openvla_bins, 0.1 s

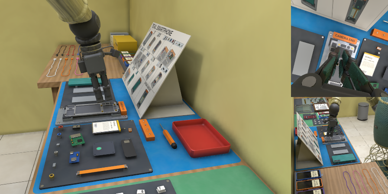R -139 -5 762, 16 89 43, 24 39 -89, 9. Camera 359, 2 -92 -39

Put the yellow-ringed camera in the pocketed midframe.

130 128 136 128 128 128 15
